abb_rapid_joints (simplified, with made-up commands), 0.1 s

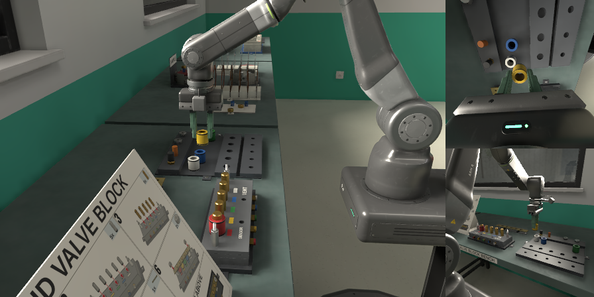R joints 1 37 84 0 59 -90, 565 -73 938, 0 -1 -100, -100 1 0, 31. Torso joints 432. Base. Camera 413 902 1316, 9 -91 -40, -100 -9 -1
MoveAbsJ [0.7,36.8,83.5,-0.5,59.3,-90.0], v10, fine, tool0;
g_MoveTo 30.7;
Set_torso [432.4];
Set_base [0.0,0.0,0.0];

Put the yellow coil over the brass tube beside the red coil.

MoveAbsJ [-5.1,34.6,86.3,-0.2,58.9,-84.4], v400, fine, tool0;
g_MoveTo 20.8;
